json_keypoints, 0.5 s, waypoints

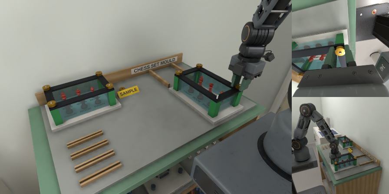R 335 -182 123, 0 1 -100, -100 0 0, 25. Base. Camera 11 418 495, 70 -41 -58, -52 -85 -1
{"arm": {"points": [335.0, -182.7, 243.4, 357.8, -181.5, 123.5, 312.7, -181.7, 123.4]}, "base": [0.0, 0.0, 0.000]}

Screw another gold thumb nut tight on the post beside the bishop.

{"arm": {"points": [334.6, -186.1, 243.2, 344.9, -204.3, 123.3, 326.4, -167.4, 123.2]}, "base": [-0.1, 0.0, 0.000]}
